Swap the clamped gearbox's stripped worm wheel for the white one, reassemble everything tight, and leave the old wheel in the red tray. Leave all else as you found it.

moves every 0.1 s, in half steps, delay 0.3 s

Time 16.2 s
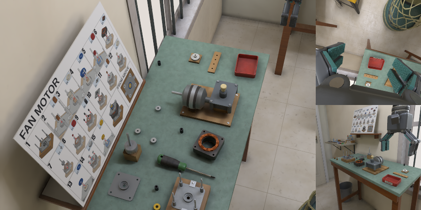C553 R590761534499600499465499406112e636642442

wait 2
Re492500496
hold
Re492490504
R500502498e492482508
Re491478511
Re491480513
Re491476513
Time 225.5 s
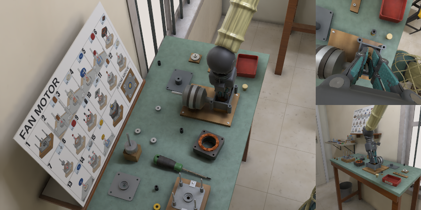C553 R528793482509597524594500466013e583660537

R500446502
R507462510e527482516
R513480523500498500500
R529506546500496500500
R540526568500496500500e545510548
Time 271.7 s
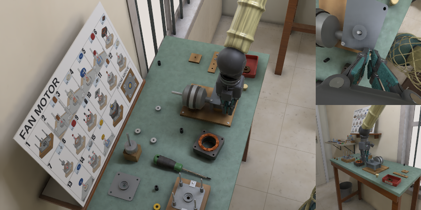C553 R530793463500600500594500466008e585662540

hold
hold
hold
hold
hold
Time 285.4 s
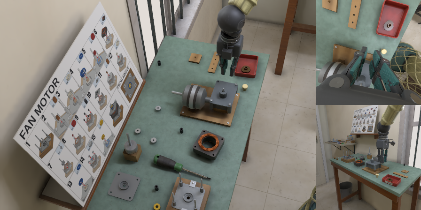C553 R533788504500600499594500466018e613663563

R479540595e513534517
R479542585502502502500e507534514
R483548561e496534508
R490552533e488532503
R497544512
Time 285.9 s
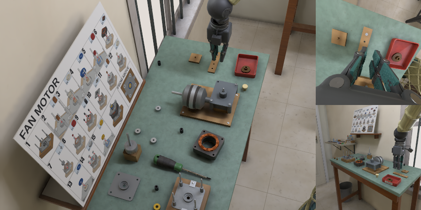C553 R527799531500600499594500466018e618673569

R500532500
R500514498
hold
hold
hold
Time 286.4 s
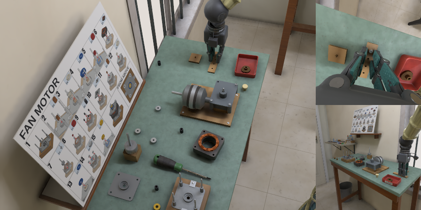C553 R525811538499600499594500465018e616681570

R502500498500500500489
hold
hold
hold
hold
R500500498500500500497
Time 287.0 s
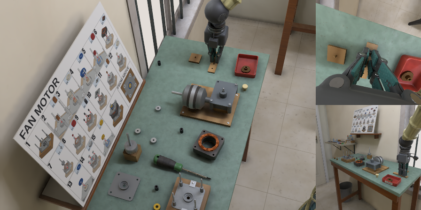C553 R525811538499600499594501465008e616681570

hold
hold
R500500500500500500510
hold
hold
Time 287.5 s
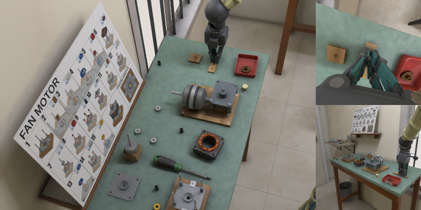C553 R525811538499600500594501465008e616681570

hold
hold
hold
hold
hold
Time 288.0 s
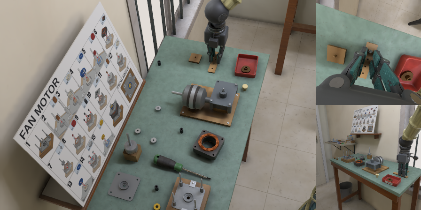C553 R525811538499600499594501465018e616681570

hold
R498500500500500500489
hold
hold
hold
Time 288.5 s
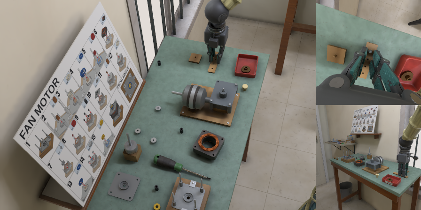C553 R525811538499600499594501465018e616681570

hold
R500498498500500500497
hold
hold
hold
R500500498500500500510
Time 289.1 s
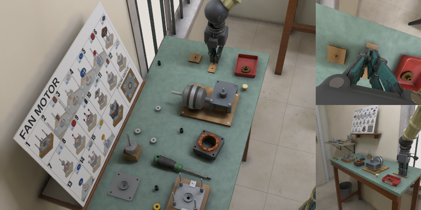C553 R525811538499600499594501465008e616681570

hold
hold
R500500500
hold
hold
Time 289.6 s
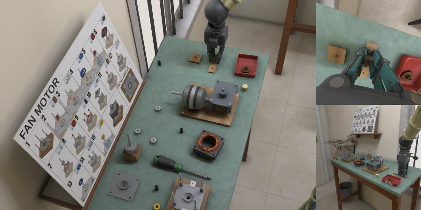C553 R525811538499600499594501465018e616681570

hold
R502500498500500500489
hold
hold
R500498500500500500497
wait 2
R500500498
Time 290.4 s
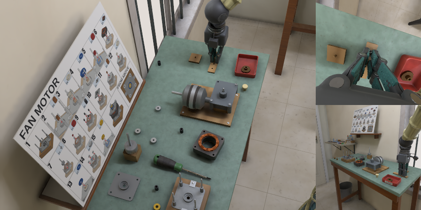C553 R525811538499600499594501465008e616681570

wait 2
R500492500
R500484500
R500482498
R500480496
R499460488e512482501
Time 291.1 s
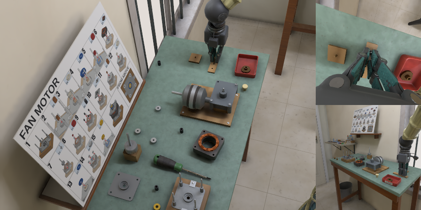C553 R525810538499600499594501465008e616680570

R498438472e512470497
R496434436e493462486
R493438404e477456475
R492446386e462458466
R493450382e458460462
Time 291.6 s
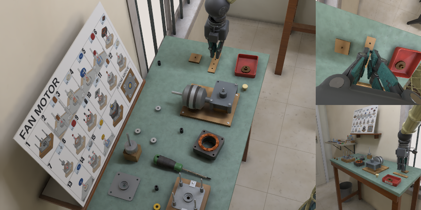C553 R525799534499600499594501465008e619676570

R494450386e456462458
R494454388e453466457
R495474404e456478460
R494494424498498500500e462488468
R498520460e471508482
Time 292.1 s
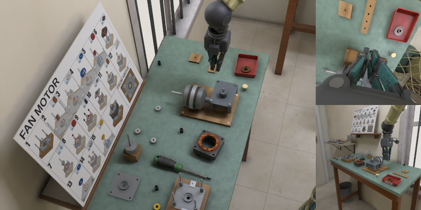C553 R523785503499600500594501465008e609664561

R499532486e480518493
R500526498e490514499
R500510500500500500500e498508502
Re500500500
hold
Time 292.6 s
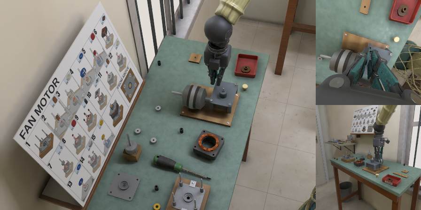C553 R522787490499600499594500466008e600662554

R500500500
R500514500
R500524500
R500526498
R500522498
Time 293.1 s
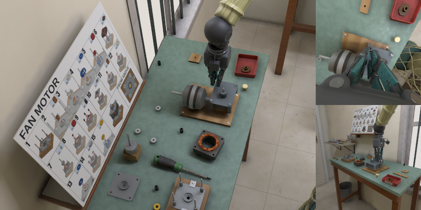C553 R522788490499600499594501466008e599663553

R500514500
R500504500e500508504
hold
hold
R500498500
